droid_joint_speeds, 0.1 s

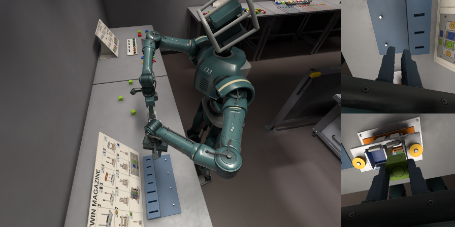R joints 106 9 -106 93 -74 76 80, 418 28 213, -1 1 -100, -1 -100 -1, 29. L joints 84 65 -89 111 85 -88 -64, 422 303 172, 0 2 -100, 94 -34 -1, 12. Torso joints 497. Base. Camera 423 713 919, -12 -66 -74, -98 19 -1

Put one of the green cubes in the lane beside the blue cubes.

[-0.09, -0.08, -0.06, -0.08, -0.07, -0.05, -0.01, 0.79, -0.01, 0.01, 0.00, -0.02, 0.00, 0.01, -0.02, 0.89, 0.000, 0.000, 0.000, 0.00]
